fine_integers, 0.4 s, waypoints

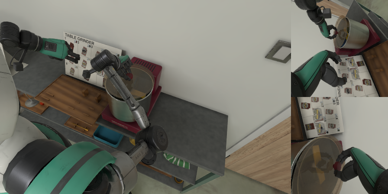R 496 -40 318, 31 -44 -84, 82 58 0, 27, tips 15 26 124, 24 67 125, 6 68 126, -10 43 56, -22 42 51. L 403 225 359, 52 24 -82, -42 91 0, 56, tips 15 -11 125, 23 -82 125, 6 -82 125, -10 -40 66, -22 -39 60. Base. Camera 39 -324 833, 58 23 -78, 46 -89 8
49588,-3994,31795,12065,23235,-3512,2686,1458,2602,12403,2385,6732,12505,593,6845,12579,-1045,4260,5585,-2205,4171,5070,40335,22530,35919,-5503,24774,1717,5591,1501,-1113,12456,2339,-8177,12546,628,-8230,12523,-985,-4018,6579,-2152,-3869,5969,0,0,0

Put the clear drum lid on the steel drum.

49501,-4030,30319,12176,23327,-3232,1202,1560,4987,11614,2226,5591,12196,561,5507,12106,-1067,4281,5571,-2132,4088,5112,40311,22578,35916,-5506,24772,1712,5627,1485,-1124,12458,2339,-8168,12548,632,-8238,12523,-988,-4073,6571,-2129,-3862,5972,0,3,1
